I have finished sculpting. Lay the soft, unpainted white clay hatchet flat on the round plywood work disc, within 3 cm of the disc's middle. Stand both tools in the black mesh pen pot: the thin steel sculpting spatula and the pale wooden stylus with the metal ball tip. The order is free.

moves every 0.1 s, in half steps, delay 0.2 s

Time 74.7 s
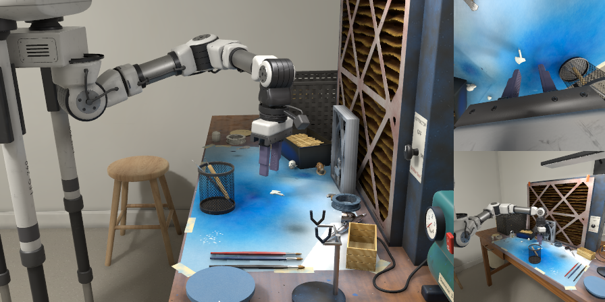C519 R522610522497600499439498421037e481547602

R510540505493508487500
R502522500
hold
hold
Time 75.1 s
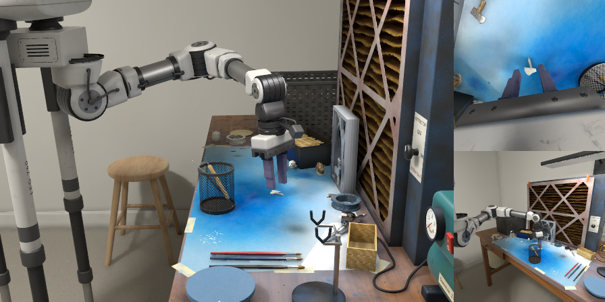C519 R525618523508599493434500425037e479551607

hold
R500502500
R500508500
R502512500
R502512500
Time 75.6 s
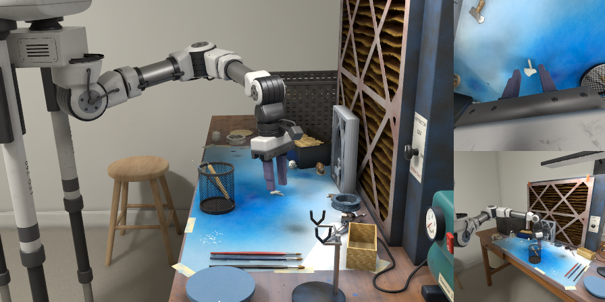C519 R525619523508599493434500425037e479552607

R502512500
R500512500
R500512502
R500510502
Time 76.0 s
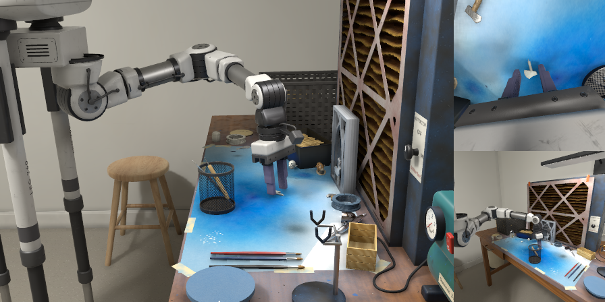C519 R525621523508599493434500425037e480553607

R500510500
R500500500
hold
hold
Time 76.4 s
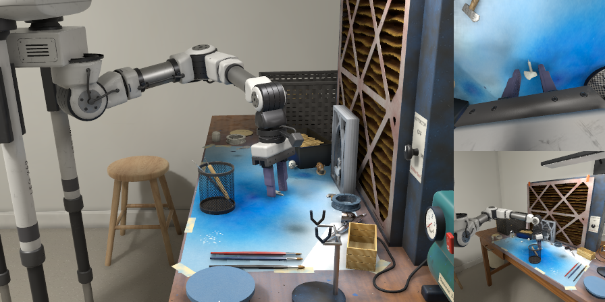C519 R525622523508599493434500425036e480554607

hold
hold
hold
R500500500500500500488
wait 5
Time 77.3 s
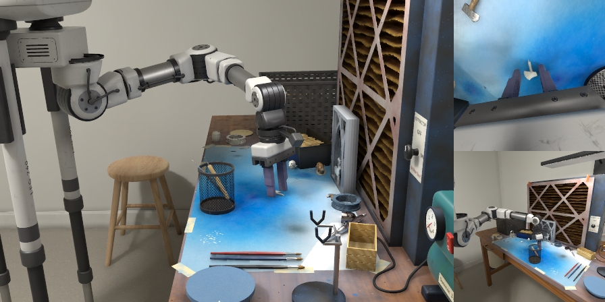C519 R525622523508599493434500425036e480553607

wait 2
R500484500500494500500
R500464502500488500500
R499442510500480500500
R496434524500472500500
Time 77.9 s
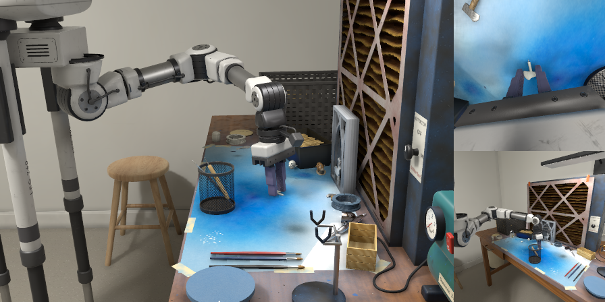C519 R525620523508599493436500423025e479551607

R492444551500466500500
R488464575500462500500
R486478592500460500500
R484480594500460500500
